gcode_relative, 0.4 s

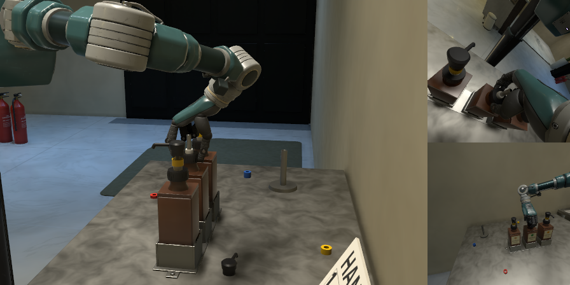R 362 -291 195, -1 -1 -100, -84 55 0, 33, tips 15 23 124, 25 70 125, 6 72 125, -10 41 59, -21 40 53. Base. Camera 47 -1263 506, 34 90 -27, 93 -36 0

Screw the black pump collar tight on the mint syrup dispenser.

G91 G1 X-0.2 Y1.1 Z0.2 A-0.4 B-0.1 C-14.9 S18.5
M100 (thumb) -0.2 -2.6 2.5
M100 (index) -0.7 1.0 0.2
M100 (middle) 0.1 0.6 0.9
M100 (ring) 0.1 0.9 -1.9
M100 (little) -0.3 1.0 -1.6
